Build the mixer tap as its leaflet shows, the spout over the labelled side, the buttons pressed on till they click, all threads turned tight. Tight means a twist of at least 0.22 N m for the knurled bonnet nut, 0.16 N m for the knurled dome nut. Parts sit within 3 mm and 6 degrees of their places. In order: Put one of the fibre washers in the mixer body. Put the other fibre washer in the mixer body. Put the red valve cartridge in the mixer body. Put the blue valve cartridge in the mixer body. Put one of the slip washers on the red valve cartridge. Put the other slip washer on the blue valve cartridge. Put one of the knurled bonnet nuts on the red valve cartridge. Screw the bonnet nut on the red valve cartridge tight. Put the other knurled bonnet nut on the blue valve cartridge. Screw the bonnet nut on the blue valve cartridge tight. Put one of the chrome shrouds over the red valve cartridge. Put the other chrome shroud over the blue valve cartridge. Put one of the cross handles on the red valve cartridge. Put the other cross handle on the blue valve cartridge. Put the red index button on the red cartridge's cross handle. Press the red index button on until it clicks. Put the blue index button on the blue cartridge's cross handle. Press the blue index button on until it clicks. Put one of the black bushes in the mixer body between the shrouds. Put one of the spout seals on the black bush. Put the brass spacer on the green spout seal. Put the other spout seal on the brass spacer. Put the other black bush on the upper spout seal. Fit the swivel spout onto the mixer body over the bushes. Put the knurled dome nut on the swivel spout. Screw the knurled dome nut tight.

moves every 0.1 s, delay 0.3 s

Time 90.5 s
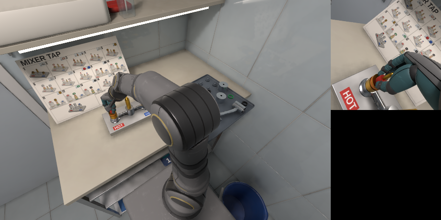C549 R439624358494600495419498559013t513525605i521549606m505551605e505546289 E466550

Rt500495500i499507500m500506500
Rt500493500i500510499m500508500
Rt500495500
Rt500498500i500505499
Ri500501500m501501500
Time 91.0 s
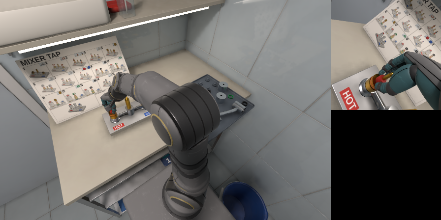C549 R439624358494600495419498559021t513522605i520554606m505555605e505546288 E466550

hold
hold
hold
R500499501
R500494501
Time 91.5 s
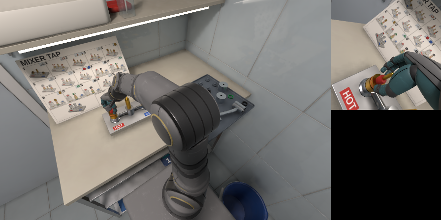C549 R439624358494600495419498559029t513518605i520560605m506560605e505546288 E466550

R501487501
R502476501500501500500
R505467503500503499500
R512461507500505499500
R521460512501508499500
R534464520501511499500
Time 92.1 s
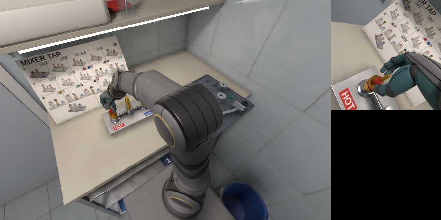C549 R439619358494600495420498560029t513518605i520560605m506560605e508545287 E466550

R545470526501514499500
R554480531500516498500e518500497
R559488534500517498500e514501498
R561496535500517498500
